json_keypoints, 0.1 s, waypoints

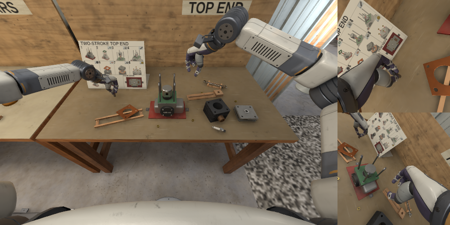R 619 -107 266, 1 0 -100, 82 57 0, 17, tips 15 24 124, 15 69 126, 7 43 74, -10 41 66, -21 39 60. L 692 332 85, 1 11 -99, -93 37 3, 4, tips 15 -38 124, 24 -55 125, 5 -59 125, -10 -42 56, -22 -41 51. Base. Head 0 50. Camera 127 0 571, 64 0 -77, 0 -100 0
{"right": {"points": [618.4, -106.7, 386.1, 604.1, -117.8, 266.0, 634.6, -96.6, 266.2], "thumb": [14.8, 24.1, 124.1], "index": [15.2, 69.3, 125.8], "middle": [6.7, 43.2, 74.2], "ring": [-9.5, 40.8, 65.9], "little": [-20.9, 39.0, 59.7]}, "left": {"points": [690.9, 319.6, 203.9, 680.9, 336.9, 84.9, 703.0, 328.0, 84.2], "thumb": [15.3, -38.3, 123.6], "index": [23.7, -55.2, 124.8], "middle": [5.3, -58.9, 125.0], "ring": [-9.9, -42.0, 56.1], "little": [-22.0, -41.4, 51.4]}, "base": [0.0, 0.0, 0.000], "head": [-0.001, 0.879]}

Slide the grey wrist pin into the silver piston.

{"right": {"points": [618.2, -107.9, 386.8, 603.5, -119.2, 266.7, 634.8, -97.5, 266.8], "thumb": [14.8, 24.5, 124.9], "index": [15.1, 69.5, 125.3], "middle": [6.7, 43.2, 74.3], "little": [-20.6, 39.0, 59.8]}, "left": {"points": [662.2, 270.0, 210.6, 659.1, 305.6, 95.6, 676.1, 295.3, 93.7], "thumb": [16.4, -52.5, 118.5], "index": [22.0, -48.4, 122.3], "middle": [5.4, -50.1, 121.0], "ring": [-10.0, -42.1, 55.7], "little": [-21.2, -40.2, 52.8]}, "base": [0.0, 0.6, 0.000], "head": [-0.018, 0.877]}
